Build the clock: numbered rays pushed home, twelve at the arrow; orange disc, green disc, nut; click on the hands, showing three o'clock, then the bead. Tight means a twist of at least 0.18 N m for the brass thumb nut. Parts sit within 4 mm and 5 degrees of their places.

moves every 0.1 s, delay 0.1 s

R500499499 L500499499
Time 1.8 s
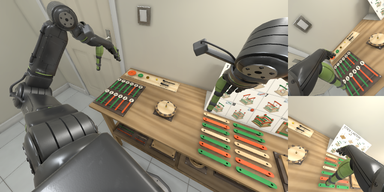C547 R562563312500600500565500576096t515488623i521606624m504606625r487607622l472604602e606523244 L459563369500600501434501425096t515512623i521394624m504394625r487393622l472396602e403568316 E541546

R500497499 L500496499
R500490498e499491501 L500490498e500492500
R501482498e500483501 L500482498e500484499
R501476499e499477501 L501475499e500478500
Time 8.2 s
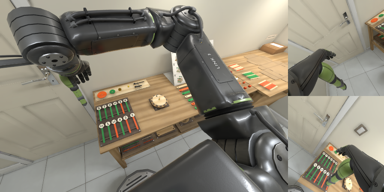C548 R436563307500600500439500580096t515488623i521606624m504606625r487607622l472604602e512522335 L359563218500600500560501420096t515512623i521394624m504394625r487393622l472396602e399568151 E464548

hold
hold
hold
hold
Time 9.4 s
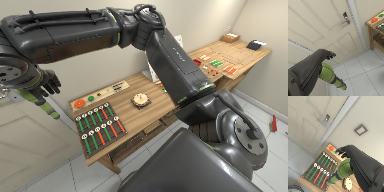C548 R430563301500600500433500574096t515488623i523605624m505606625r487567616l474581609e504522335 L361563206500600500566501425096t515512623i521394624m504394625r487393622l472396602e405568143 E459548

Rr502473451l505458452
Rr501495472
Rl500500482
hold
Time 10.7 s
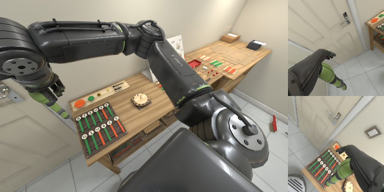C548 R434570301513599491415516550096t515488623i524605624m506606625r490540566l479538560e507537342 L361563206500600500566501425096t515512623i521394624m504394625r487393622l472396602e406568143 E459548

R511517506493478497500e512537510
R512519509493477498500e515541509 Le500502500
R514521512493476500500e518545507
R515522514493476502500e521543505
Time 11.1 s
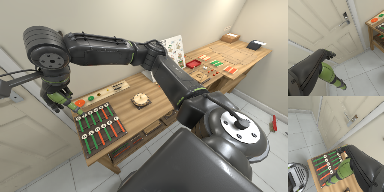C548 R438577304520597487405523521096t515488623i524605624m506606625r490540566l479538560e514555346 L361563206499600500566501425096t515512623i521394624m504394625r487393622l472396602e405568143 E459548

R517524515495477504500e525541503
R518525517496478506500e527541500
R519526518497479507500e527539497
R519527519498480508500e528536495
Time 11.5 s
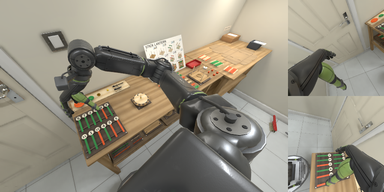C548 R445588312518597486402516485096t515488623i524605624m506606625r490540566l479538560e526573346 L361563206499600500566501425096t515512623i521394624m504394625r487393622l472396602e405568143 E459548

R520526519500482508500e528531493
R521526519501483509500e529528492
R521525518502485509500e528524491
R520523516503487508500e526520491
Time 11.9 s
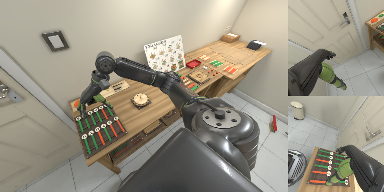C548 R452600320509599490409504460096t515488623i524605624m506606625r490540566l479538560e539585343 L361563206500600500566501425096t515512623i521394624m504394625r487393622l472396602e405568143 E459548

R518520514503489508500e524516491
R517518512503491506500e521513492
R515515511503492505500e517510493
R513511509503494504500e514507494
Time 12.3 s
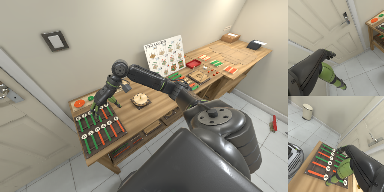C548 R459609327499600495416496446096t515488623i524605624m506606625r490540566l479538560e548591339 L360563206500600500566501425096t515512623i521394624m504394625r487393622l472396602e405568143 E459548

R510508506502496503500e511505495
R507505503502497502500
hold
hold
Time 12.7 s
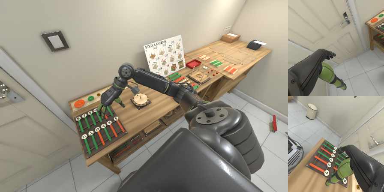C548 R462613329495600498420495441096t515488623i524605624m506606625r490540566l479538560e552593338 L360563206500600500566501425096t515512623i521394624m504394625r487393622l472396602e405568143 E459548

R501499500
hold
hold
R502499500
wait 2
R502499500t500501500i500499500m500499500
Rt500512501i500485501m500488500
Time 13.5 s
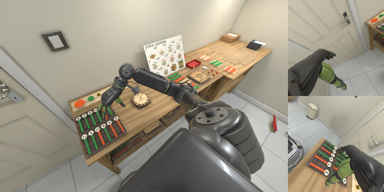C548 R462613329495600498420495441096t515488623i524605624m506606625r490540566l479538560e552592338 L360563206500600500566501425096t515512623i521394624m504394625r487393622l472396602e405568143 E459548

R502501500
R502506500t500514501i500487500m500488500
R502512501t500511500i500489500m500488500
R502522501499500501500t500512500i500488500m500488500
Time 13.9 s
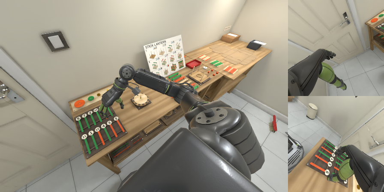C548 R463616330496600497420495441071t515504625i524587625m506591625r490540566l479538560e552593337 L360563206500600500566501425096t515512623i521394624m504394625r487393622l472396602e405568143 E459548

R503530502t500513500i500488500m500488500
R503536502t500512500i500488500m500488500
R502536501t500510500i500488500m500488500
R501532500t500509500i500488500m500488500
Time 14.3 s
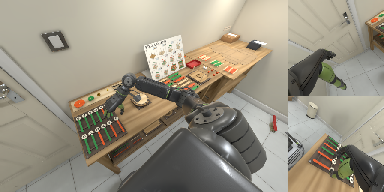C548 R463631330495600496420494441041t515518624i524572626m506575625r490540566l479538560e555598333 L360563206499600500566501425096t515512623i521394624m504394625r487393622l472396602e405568143 E459548

R501524500t500509500m500488500
R501514500t500510500i500494500m500493500
R502507500t500509500m500494500
Rt500504500i500498500
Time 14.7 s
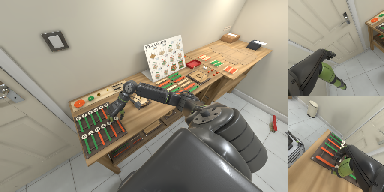C548 R463638330495600496420494441020t515529625i524563626m506564626r490540566l479538560e555601331 L360563206500600500566501425096t515512623i521394624m504394625r487393622l472396602e405568143 E459548

Ri500498500
Rt500505498i499496499m500496498r500501498l500501498
Rt500502500i500499500m500499500r500501500l500501500
Ri500501500
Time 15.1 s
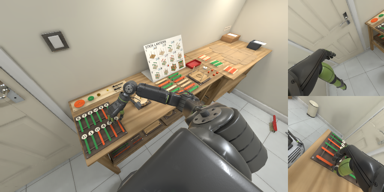C548 R463638330495600497420494441014t515533624i524561625m506561625r490541566l479539560e555601331 L360563206499600500566501425096t515512623i521394624m504394625r487393622l472396602e405568143 E459548

Rr500500501
Rt500499500
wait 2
R500501500
R499503499
R499507499
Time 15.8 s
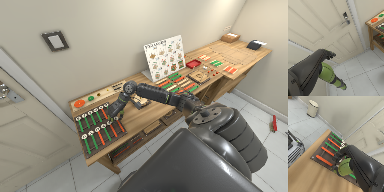C548 R463639330495600497420494441015t515532624i524562625m506561626r490541566l479539560e555601331 L360563206499600500566501425096t515512623i521394624m504394625r487393622l472396602e405568143 E459548

R500511499
R501511500
R501509500
R501505500
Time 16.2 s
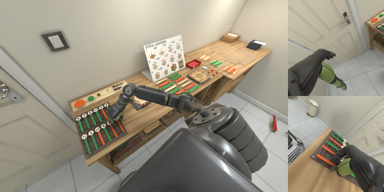C548 R462643330495600497420494441015t515532624i524562625m506561626r490541566l479539560e554603330 L360563206500600500566501425096t515512623i521394624m504394625r487393622l472396602e405568143 E459548

R500502499
R498500498
R497499497
R497498497
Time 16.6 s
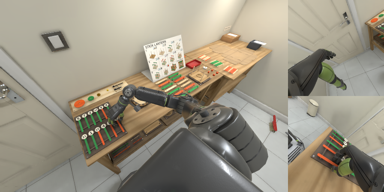C548 R461645330495600496420494441015t515532624i524562625m506561626r490541566l479539560e554603330 L360563206499600500566501425096t515512623i521394624m504394625r487393622l472396602e405568143 E459548

R498499498
R500499499
R502499500
R503498501
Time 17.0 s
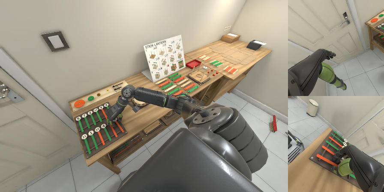C548 R460644329495600497420494441015t515532624i524562625m506561626r490541566l479539560e553603330 L360563206500600500566501425096t515512623i521394624m504394625r487393622l472396602e405568143 E459548

R503496501
R502490501
R501485501
R501486500
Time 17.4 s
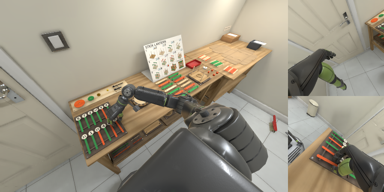C548 R461642329495600497420494441015t515532624i524562625m506561626r490541566l479539560e553602331 L360563206500600500566501425096t515512623i521394624m504394625r487393622l472396602e405568143 E459548

R502490500
hold
hold
hold
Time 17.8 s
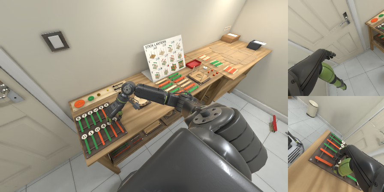C548 R461638329495600497420494441015t515532624i524562625m506561626r490541566l479539560e553601331 L360563206500600500566501425096t515512623i521394624m504394625r487393622l472396602e405568143 E459548

R501499500
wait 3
R501500499500499500500
R501501499500497500500
R501505500500496500500
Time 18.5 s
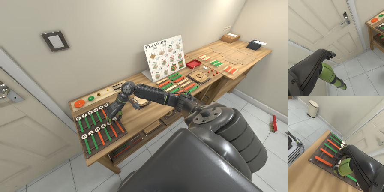C548 R461639329495600497421494439015t515532624i524562625m506561626r490541566l479539560e553601331 L360563206499600500566501425096t515512623i521394624m504394625r487393622l472396602e405568143 E459548

R501510500499496500500
R501514499500497500500
R501514500
R501510500500500500500
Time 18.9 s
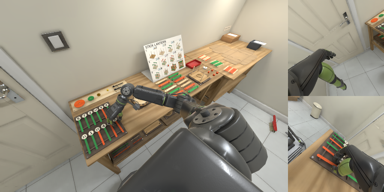C548 R461645329496600496423494436015t515532624i524562625m506561626r490541566l479539560e552603330 L360563206500600500566501425096t515512623i521394624m504394625r487393622l472396602e405568143 E459548

R501505500
hold
hold
Rt500504500i500495500m500495500
hold
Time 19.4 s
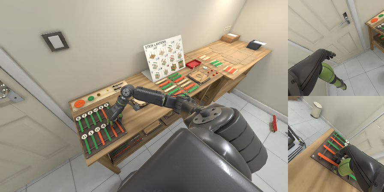C548 R460645329495600496423494436015t515532624i524561625m506561626r490541566l479539560e551603330 L360563206499600500566501425096t515512623i521394624m504394625r487393622l472396602e405568143 E459548

Rt500505500i500495500
Rt500504500i500499500
Rt501513496i499494498m500494497r500500499l500500499
Rt503527489i497487495m499487494r500500497l500500497
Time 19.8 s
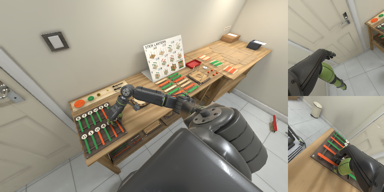C548 R460645329496600496423494436009t515533625i524557626m506557626r490541566l479539560e551603330 L360563206499600500566501425096t515512623i521394624m504394625r487393622l472396602e405568143 E459548

Rt504533484i497484493m499484491l501500497
Rt503529486i497485493m499486492r500500497
Rt503528488i497485494m500486493r500500497l501501498
Rt502525489i496487494m500487493l500500498
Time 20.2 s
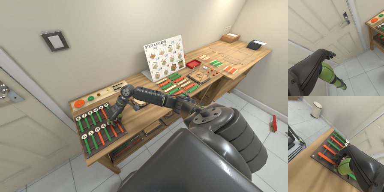C548 R460645329496600496423494436004t516536624i524555625m505555625r490540563l479540557e551603330 L360563206499600500566501425096t515512623i521394624m504394625r487393622l472396602e405568143 E459548

Rt502524490i497488495m499488494r500500497l500500498
Rt501520492i498490496m498490495r500500497l500500498
Rt501518494i499492497m499492496l500501498
R502501500t501516494r500501497l500501498
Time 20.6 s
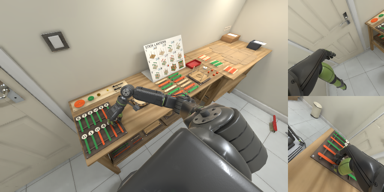C548 R460645329495600496423494436005t515536624i524555625m506555625r490540559l479540554e551603330 L360563206499600500566501425096t515512623i521394624m504394625r487393622l472396602e405568143 E459548

R502498500t501515495l500501498
R502491500t501514495i498493497m499493496l500501498
R501481500t501517494i498492497m499492496r500501499
R503477501500503499500t502518494i498491497m500491496
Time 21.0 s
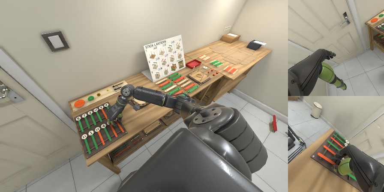C548 R461643329496600496423494436005t515535624i524556625m506555625r490541557l478541552e552602331 L360563206500600500566501425096t515512623i521394624m504394625r487393622l472396602e405568143 E459548

R506479502499507499500t502522492i498489496m500490495r499501499
R511485504499515499500t502522491m499489495r499501499
R518493506499525498500t502521492m499490495
R524497508500534497500t502519493i498491496
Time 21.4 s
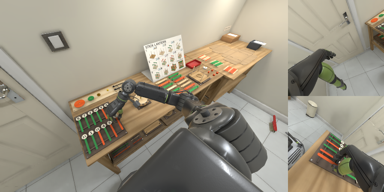C548 R464635330497600496413495450005t515536624i524555625m506555625r490542556l478542551e560600331 L360563206500600500566500425096t515512623i521394624m504394625r487393622l472396602e405568143 E459548

R528499510500541497500t502518494m500491496
R531499511500545497500t501517494i498492497m499492496
R531499511500545497500t501516494e532498483
R530499511500546496500t501515495i499493498e523505481
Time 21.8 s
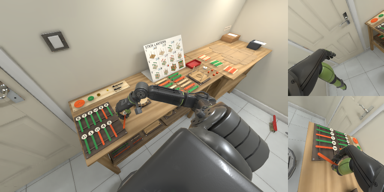C548 R476635335499600497401500511005t515535624i523555625m507555625r490542556l478542551e576597325 L360563206499600500566501425096t515512623i521394624m504394625r487393622l472396602e405568143 E459548

R530500512500547496500m499493497
R530500512501548496500i499492497
R531500513502548496500t501514495
R532500513502548496500t501513496i498493498
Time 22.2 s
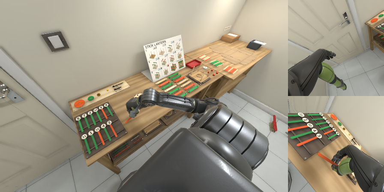C548 R489635341502600497431504573005t515535624i524555625m506555625r490542556l478542551e581602318 L360563206499600500566501425096t515512623i521394624m504394625r487393622l472396602e405568143 E459548

R532500513502548496500i498494498m500493497
R530500513502546496500
R529501512502545496500t501512496m500494497
R520500509502537497500t501510497i500495498m499495498e487495518
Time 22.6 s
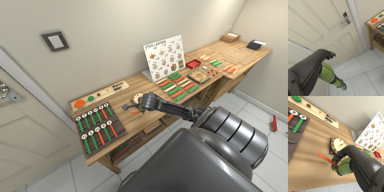C548 R503635346504600498496503600006t515535624i523555626m507555625r490542556l478542551e574611312 L360563206499600500566501425096t515512623i521394624m504394625r487393622l472396602e405568143 E459548

R513501505501524498500i500496498e503455551
R514501505500516497500t501509497e508445551
R515502504499513497500t501510497e503461531
R510501503500511499500t501512496i499494498m500494497e498472521
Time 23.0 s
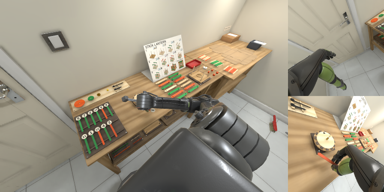C548 R509635349507600498530500595006t515535624i524556625m506555626r490543556l478542551e575593329 L360563206499600500566501425096t515512623i521394624m504394625r487393622l472396602e405568143 E459548

R508500502500511499500t501516495i498493497m500493496e496475519
R508499503500511499500t501517494i498492497m500492496e495477516
R508499503500511499500m499492496e495480513
R509500504501512499500t502517494e495480513
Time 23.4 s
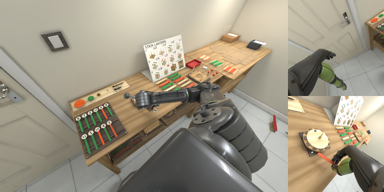C548 R512635350508600498545498589005t515535624i524555625m507555625r490543556l478542551e573583336 L360563206499600500566501425096t515512623i521394624m504394625r487393622l472396602e405568143 E459548

R512502505501517499500e493479513
R513503505501518499500t502518494i498491497m500491496e494483510
R510504503501512499500e496491505
R505503501501506499500
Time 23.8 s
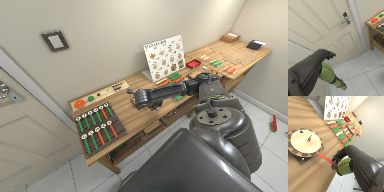C548 R517636352509600498564496576005t515536624i524556625m507555625r490543556l478542551e571576340 L360563206499600500566501425096t515512623i521394624m504394625r487393622l472396602e405568143 E459548

R501501500500502500500t501516494i498492497m499492496
Rt501514495i499494497m498493496
Rt501512496i499494498m499494497
Rm499494497
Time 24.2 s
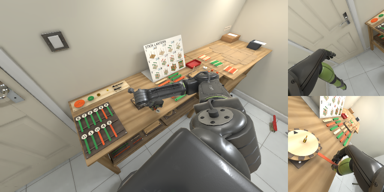C548 R517637352509600498567496574005t515535624i524556625m506555625r490543556l478542551e571576340 L360563206499600500566501425096t515512623i521394624m504394625r487393622l472396602e405568143 E459548

Rt501515495i499493498m500493497
Ri499492497
hold
Rt501513496i498494498
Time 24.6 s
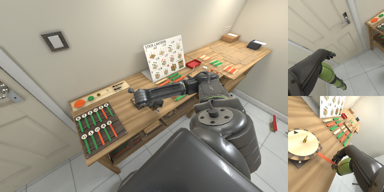C548 R517637352509600498567496574005t515535624i524555625m507555625r490543556l478542551e571576340 L360563206499600500566501425096t515512623i521394624m504394625r487393622l472396602e405568143 E459548

R501500500t501512496i498495498m499494497
R501501500t501511496
R500503500501499500500
R499507500501498500500t501512496
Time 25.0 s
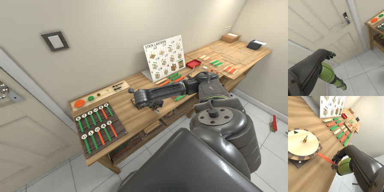C548 R517638352509600498567496575006t515535624i524556625m506555625r490543556l478542551e571577340 L360563206499600500566501425096t515512623i521394624m504394625r487393622l472396602e405568143 E459548

R499509501t501517494i499492497m499492496
R500507501500499500500t502521492i498490496m499490495
R499504501501499500500t502522492
R499501502
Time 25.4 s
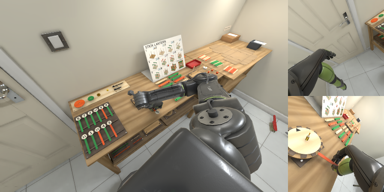C548 R517641352509600499565495576005t515535624i524555625m506555625r490543556l478542551e570578340 L360563206499600500566501425096t515512623i521394624m504394625r487393622l472396602e405568143 E459548

R498500504t502521492
R496499506500500501500t502520493
R496500506t502518493i498491496
R497500504
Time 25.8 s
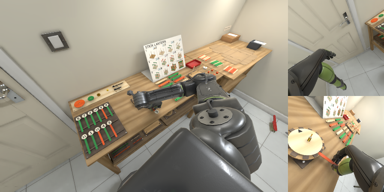C548 R515641354509600500565495576005t515536624i523555625m506555625r490543556l478542551e569578340 L360563206499600500566501425096t515512623i521394624m504394625r487393622l472396602e405568143 E459548

R498499502501500501500t502517494i499492497m500492496
R499499502t502518494m500491496
Rt503519493i499491497
Ri498492497
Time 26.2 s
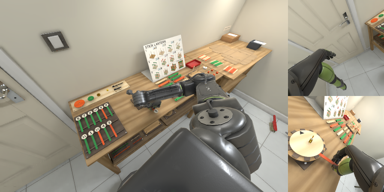C548 R515641355508600500565495576005t514535624i524555625m507555625r490543556l478542551e568579341 L360563206499600500566501425096t515512623i521394624m504394625r487393622l472396602e405568143 E459548

Rt503517494
Rt503515495i498493498m499492496
Rt503514495
Rt502509498i499496499m499495498
Rt500502500i500499500m500499500
Rt500499500i500502500m500502500
Rt500497500i500504500m501504500
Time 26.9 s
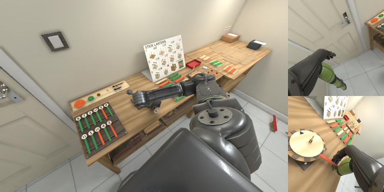C548 R514641355508600500565495576008t514533625i524556626m506556626r490543556l478542551e568579341 L360563206499600500566501425096t515512623i521394624m504394625r487393622l472396602e405568143 E459548

Rt501493499i500509499m500510499r500499501l500499501
Rt501491499i500510499m500511499r501497503l500500503
Rt501495500i500507500m500507500r500498506l501498505
Rl501499503
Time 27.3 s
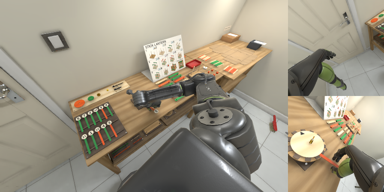C548 R514641355508600501565495576026t515526624i524566625m507567625r490540559l478541554e569579340 L360563206499600500566501425096t515512623i521394624m504394625r487393622l472396602e405568143 E459548

Rr500500503l501498504
R501500499500499500500t500501500r500500502
Rr500500502l501499503
R500499498500499500500r500500502l500500502
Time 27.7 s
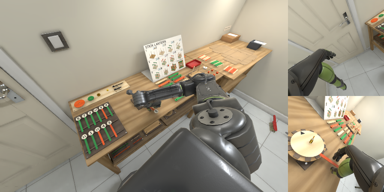C548 R514642355508600501564494577026t515526624i524567625m507567625r490540563l479539558e569579340 L360563206499600500566501425096t515512623i521394624m504394625r487393622l472396602e405568143 E459548

R500497498r500500502
R500494499r500500502
R501492499
R504491496500501500500
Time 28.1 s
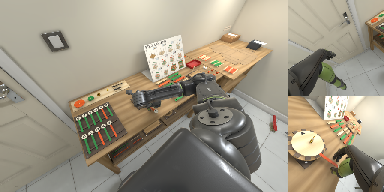C548 R514640354508600501564494577026t515527624i524567625m507567625r490540566l478539559e569578341 L360563206499600500566501425096t515512623i521394624m504394625r487393622l472396602e405568143 E459548

R508492490501503501500e504495500
R514496479502506502500e507491501
R518499472502507502500t500502500i500499500m499499500e507489501
R519499471502507503500t501515496i499492498m499493497r500501499l501500499e507487501
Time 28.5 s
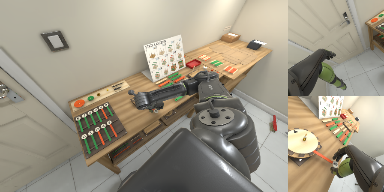C548 R519638346506600503569494572025t515527624i524566625m507567625r490540566l478539559e571574341 L360563206499600500566501425096t515512623i521394624m504394625r487393622l472396602e405568143 E459548

R516502477502506503500t500503499i500498499m500498499r500501500l501500500e505492500
R510508486501504501500t502518495i499491498m500491497r500500499l500500499e502499500
R505511494500502500500t500499501i500500501m500500501r500500501l500500501e499504499
R501509499t501514495i499493498m499493498r500500498l500500499
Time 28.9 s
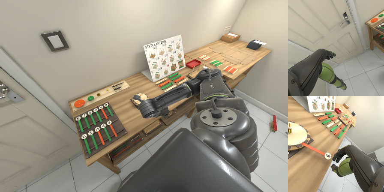C548 R524641340503600505574494567006t516540622i523560624m506560623r490540565l479539559e573573341 L360563206499600500566501425096t515512623i521394624m504394625r487393622l472396602e405568143 E459548

R500507500t499490503i501504501m500504502r500500501l500500501
hold
hold
hold
